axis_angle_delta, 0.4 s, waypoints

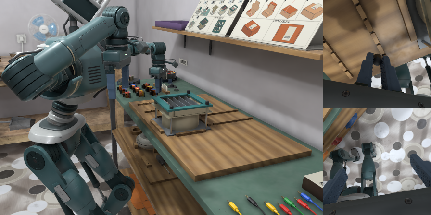R 299 -268 1099, 0 0 -100, 0 -100 0, 110. L 303 308 942, 0 1 -100, -13 -99 -1, 15. Base. Camera 586 -1072 1333, -18 93 -33, 98 19 1

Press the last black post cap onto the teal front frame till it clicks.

right position: 0.0 0.0 0.0
left position: 1.7 -8.8 4.0; rotation: -0.04 0.01 -1.00 14.3; gripper: 0.0
base: 0.0 0.0 0.0
